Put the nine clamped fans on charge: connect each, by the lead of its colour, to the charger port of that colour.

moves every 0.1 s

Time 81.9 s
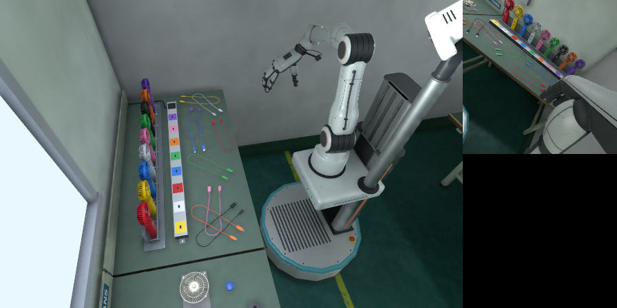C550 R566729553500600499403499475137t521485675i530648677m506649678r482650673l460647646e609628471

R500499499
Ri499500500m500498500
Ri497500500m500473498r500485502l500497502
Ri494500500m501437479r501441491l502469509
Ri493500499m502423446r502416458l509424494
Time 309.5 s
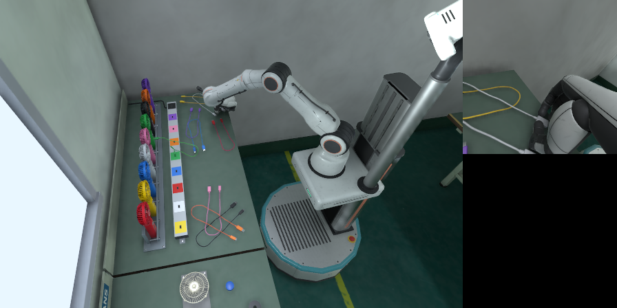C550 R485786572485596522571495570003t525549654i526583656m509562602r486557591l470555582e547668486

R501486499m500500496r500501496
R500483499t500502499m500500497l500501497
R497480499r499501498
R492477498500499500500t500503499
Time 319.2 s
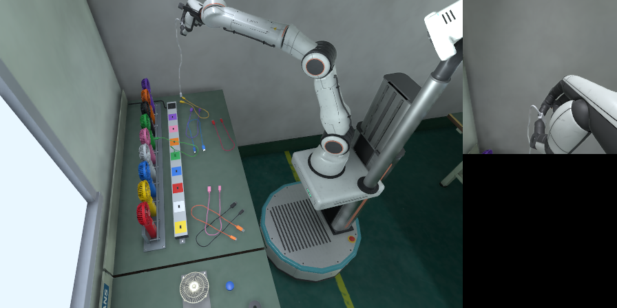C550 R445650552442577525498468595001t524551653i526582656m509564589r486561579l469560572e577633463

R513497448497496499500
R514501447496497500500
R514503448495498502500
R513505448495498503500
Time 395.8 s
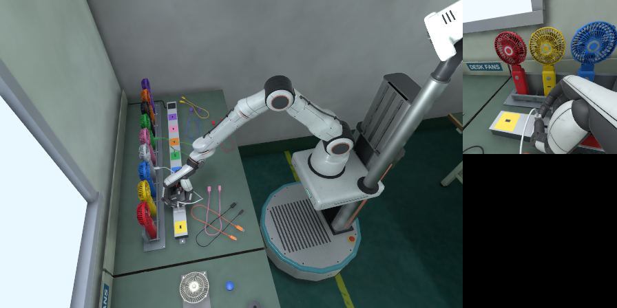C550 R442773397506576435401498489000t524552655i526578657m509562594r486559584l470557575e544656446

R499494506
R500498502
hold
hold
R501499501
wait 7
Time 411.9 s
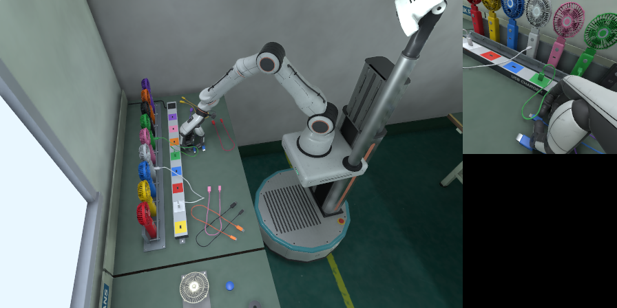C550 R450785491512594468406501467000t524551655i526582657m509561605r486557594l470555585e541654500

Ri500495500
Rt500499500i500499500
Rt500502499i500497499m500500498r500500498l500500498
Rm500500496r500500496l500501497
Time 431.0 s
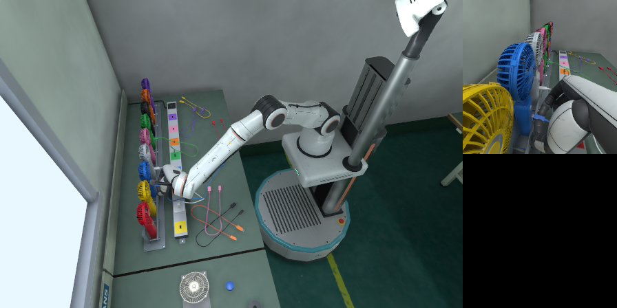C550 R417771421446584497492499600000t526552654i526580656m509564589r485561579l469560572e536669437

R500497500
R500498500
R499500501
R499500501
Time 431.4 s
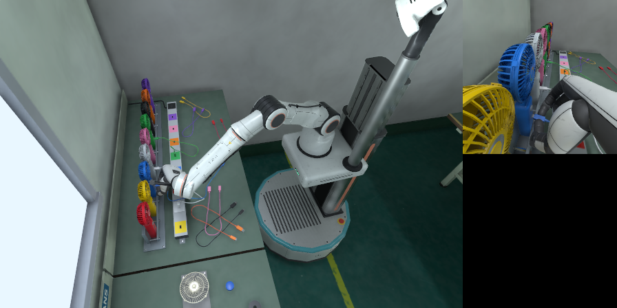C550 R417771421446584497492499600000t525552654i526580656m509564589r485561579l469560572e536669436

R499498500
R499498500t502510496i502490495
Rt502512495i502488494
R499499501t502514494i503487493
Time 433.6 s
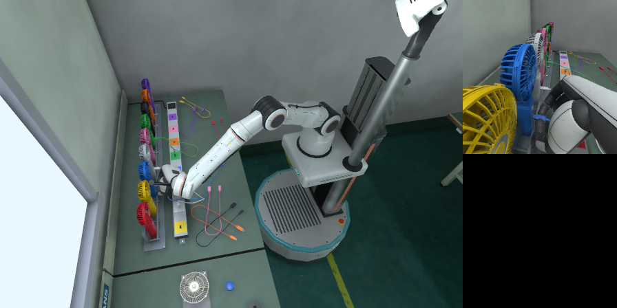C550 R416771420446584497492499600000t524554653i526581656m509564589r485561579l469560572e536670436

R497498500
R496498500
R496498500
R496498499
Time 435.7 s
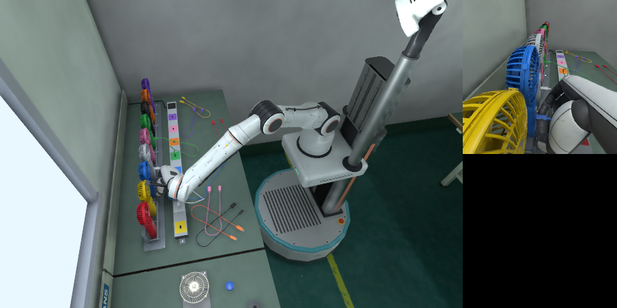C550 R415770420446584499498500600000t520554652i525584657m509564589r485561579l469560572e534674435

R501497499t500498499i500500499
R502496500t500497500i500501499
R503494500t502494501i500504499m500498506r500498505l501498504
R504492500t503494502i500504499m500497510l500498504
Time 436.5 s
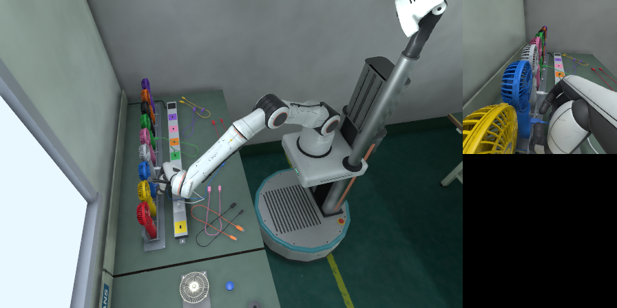C550 R420763419446584499498500600009t524545655i525590657m509562603r486558589l469557580e539666436

R533480505m500500503r500500503l501500502
R534485505l501500502
R522492504r500499502l501500502
hold
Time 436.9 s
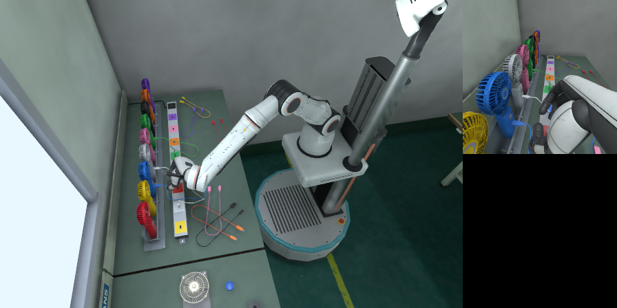C550 R433756421445584499498500600009t524545655i525589657m509562605r486558592l469557583e547654439

R501500501r500499502l501499501
Rl500499501
R502497502
R505490505
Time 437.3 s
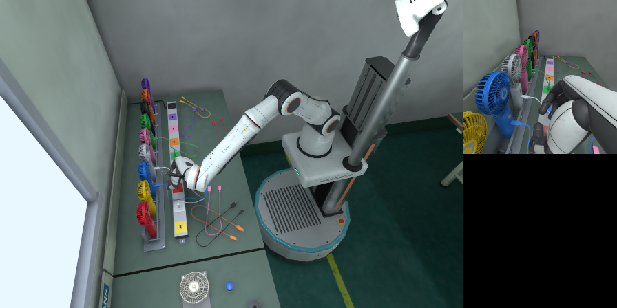C550 R433756421446584500498499600009t524545655i525589657m509562605r486557594l469555584e547654439

R510483509
R519484517502497497500l501500500
R526490524504493494500
R526495525505489492500
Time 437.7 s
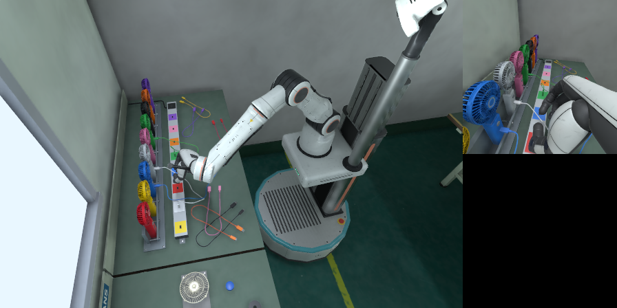C550 R440751428449586499493497600009t524545655i525589657m509562605r486557594l470555585e554646444

R525499523506487490500
R523502522507487489500
R523503521507487489500
R523504521507487489500
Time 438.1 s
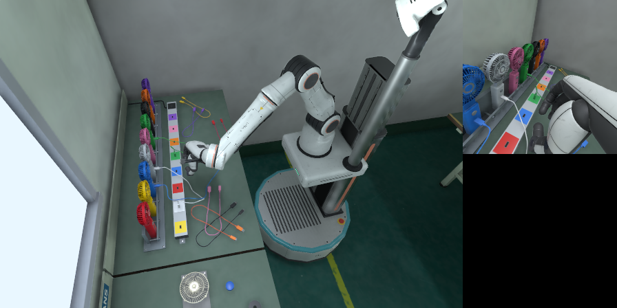C550 R450751436462592499474491596009t524545655i525589657m509562605r486557594l470555585e562638452

R523504521507487489500
R522505520507487489500
R522506520508487489500
R522508520507487490500
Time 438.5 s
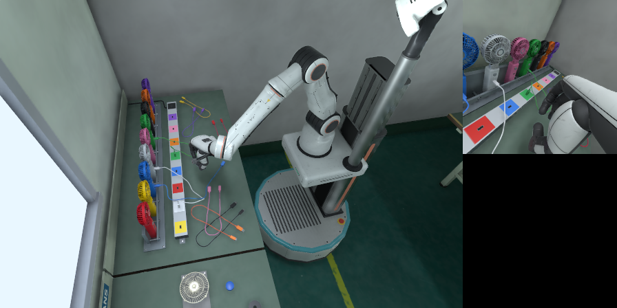C550 R462755447479598504450486585009t524545655i525589657m509562605r486557594l470555585e568634457

R522508520507487490500
R522509520507487489500
R521509519507487489500
R521510519507487489500
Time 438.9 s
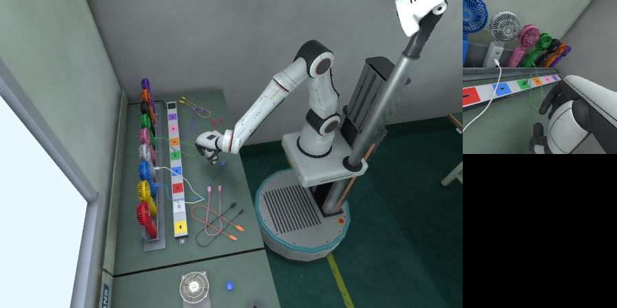C550 R472759455494599512431487571009t524545655i525589657m509562605r486557594l470555585e573631462

R521511519507487490500
R521513518507487490500
R520513518507487490500
R520515518506487489500
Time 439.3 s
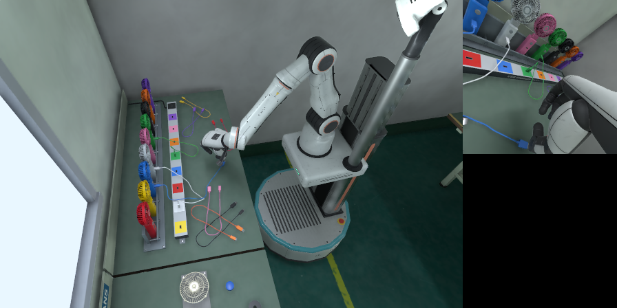C550 R481765464506597523416492554009t524545655i525589657m509562605r486557594l470555585e575630464

R521517518506487489500
R520521518505490492500
R519524516503493495500
R514523512
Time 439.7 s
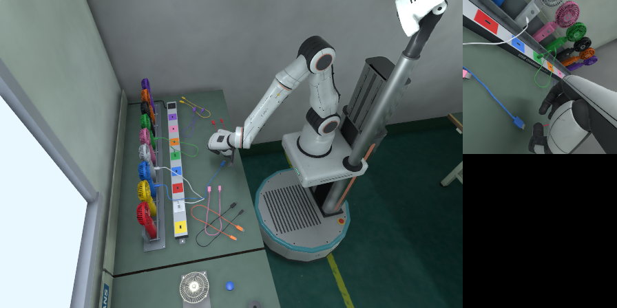C550 R490774472514594531408500540009t524545655i525589657m509562605r486557594l470555585e574630465

R508519507
R504510502
R502503500501500500500
hold
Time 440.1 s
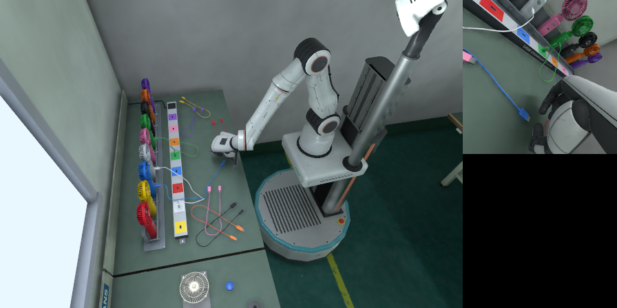C550 R493779474514594532408500539009t524545655i525589657m509562605r486557594l470555585e571632465

R500499500
R500499500
R498501494500501502500
R496504488501502503500
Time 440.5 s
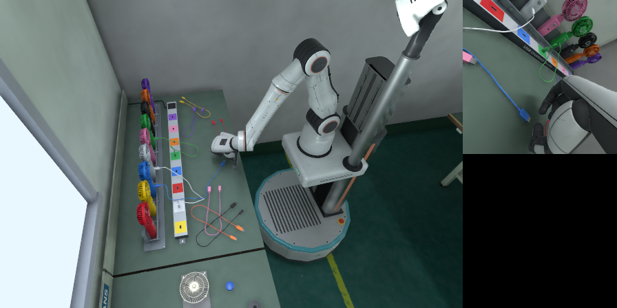C550 R492779474514594532408500540009t524545655i525589657m509562605r486557594l470555585e570632464

R495506485501502503500
R495507485501502503500
R496508490
R498510494
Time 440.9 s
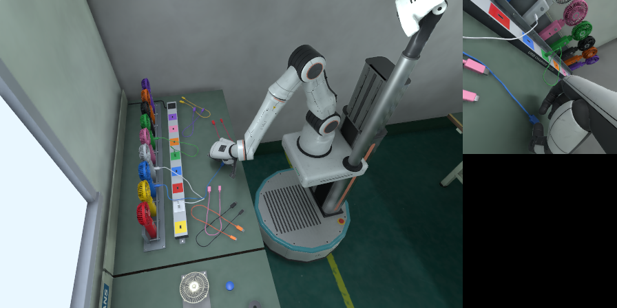C550 R490782467511594534409495542009t524545655i525589657m509562605r486557594l470555585e565635459

R499508498
R500505500
hold
hold
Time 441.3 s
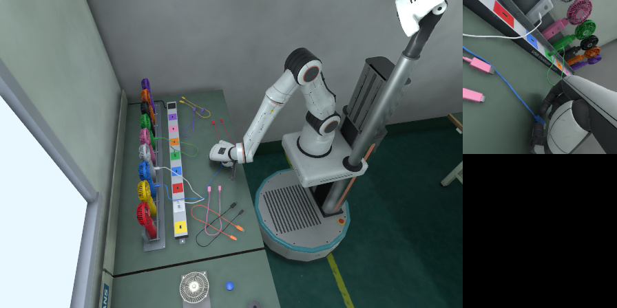C550 R489785466511594533410495542009t524545654i525589657m509562605r486557594l470555585e563636458

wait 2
Rt500504500i500495500
hold
Ri500495500
Rt501503500i501495500
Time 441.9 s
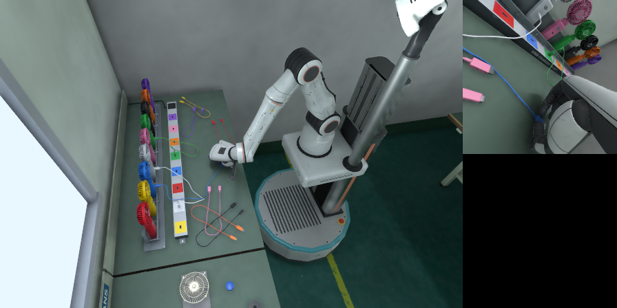C550 R489785466511594533410495542003t524549654i525585657m509562605r486557594l470555585e563636458

Ri501495500
Rt500503500i500495500
Rt500500499i500498499m500500499r500500499
Rm500500496r500500496l500501497
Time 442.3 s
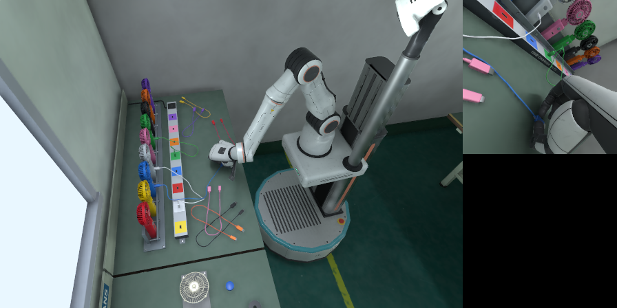C550 R489785466511594533410495542002t524549655i526582657m509562605r486557594l470555584e563636458

R501499500m500499495l501500496
R501494500t501503499i501497499m500500495r500500496l501500496
R501489501m500500496r500501496l500501497
R501486501m500501497l500501497
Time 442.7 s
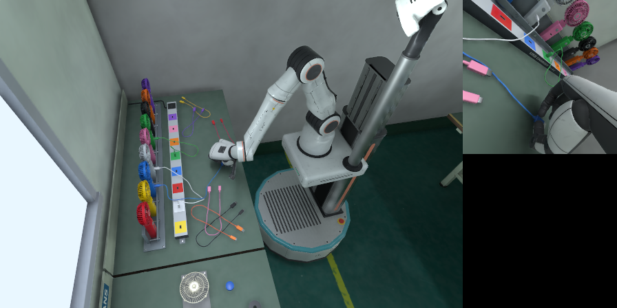C550 R490782466511594533409495542001t524549654i526581657m509562599r486557588l470557579e565635458

R500488501i500498499r500501497
R500494500r500501498
R500498500m500500499
hold
hold
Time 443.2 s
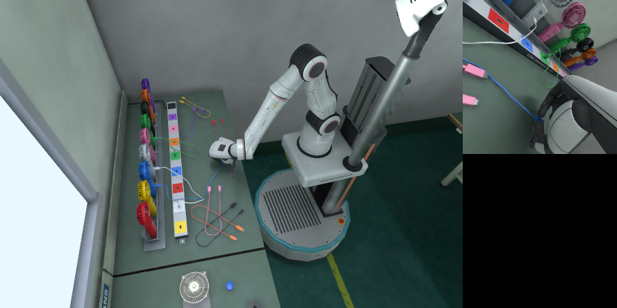C550 R489780466511594533409495542001t524549654i526581657m509562597r486558586l470557578e567634460

R497489500500501500500
R493479499499503501500
R486476498497508504500
R480480498496513506500
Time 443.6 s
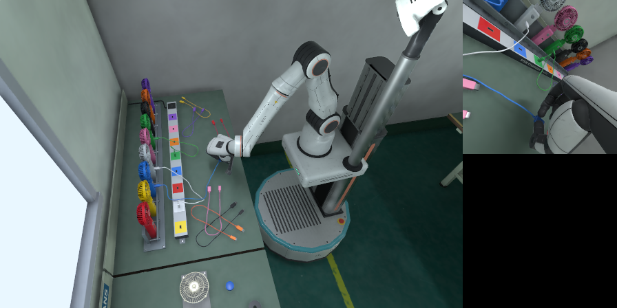C550 R486773465510595531412494548001t525549654i526581657m509562597r486558586l470557578e570632461

R478484497495516507500
R478488496495516507500
R478491496495516507500
R478493497496516507500
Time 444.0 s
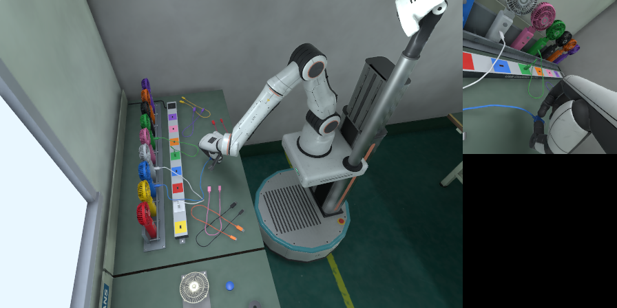C550 R476768463506598521428490568001t525549654i526581657m509562597r486558586l470557578e566634460

R478495497496515508500
R477496496495515508500
R477498496495516507500
R477499496495516507500
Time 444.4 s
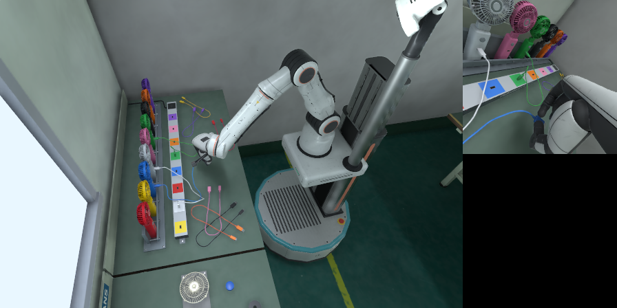C550 R465766460499599513448489585001t524549654i526581657m509562597r486558586l470557578e559638457

R477501496495515508500
R477502496495515508500
R478504496495515508500
R479507496495515508500
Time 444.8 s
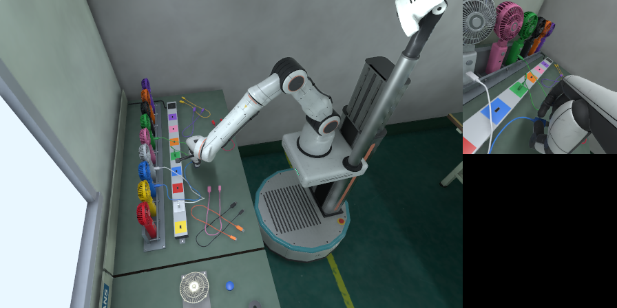C550 R454768458490599506471491595001t525550654i526581657m509562597r486558586l470557578e551645455

R480512496496513506500
R482515497497510505500
R488516498
R494514500499501501500
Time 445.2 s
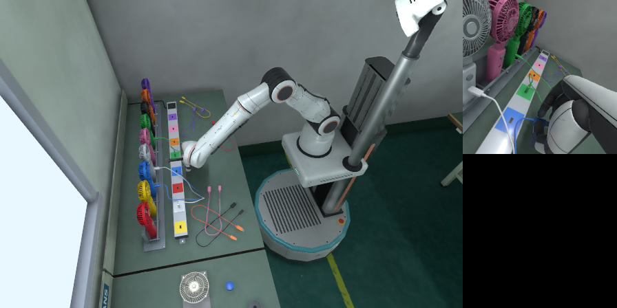C550 R446774456484599504486494599001t525550654i526581657m509562597r486558586l470557578e543652452

R498508500
hold
R501499500
hold
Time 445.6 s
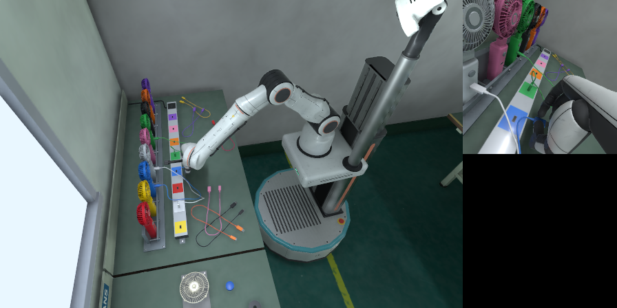C550 R445777456484599503487494599001t525550654i526581657m509562597r486558586l470557578e542654452

hold
R497499501
R494500501500501500500
R495502501
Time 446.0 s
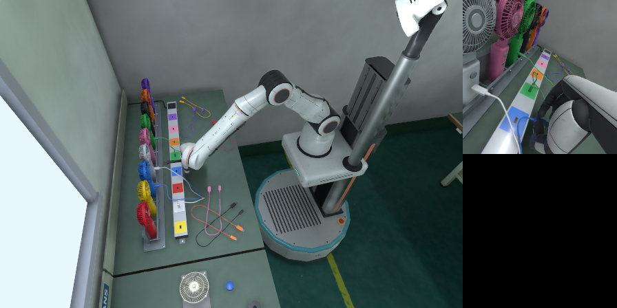C550 R444777456484599504487494599001t525550654i526581657m509562597r486558586l470557578e541655452

R499504500
R501505500
R501505500
R500504501
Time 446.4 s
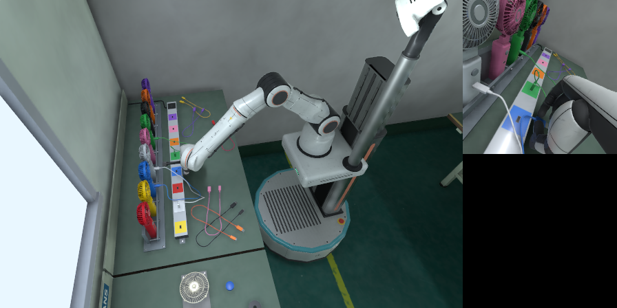C550 R443779456484599504487494599001t525550654i526581657m509562597r486558586l470557578e539656451

R500503501
R500503500
R500503500
R500503500
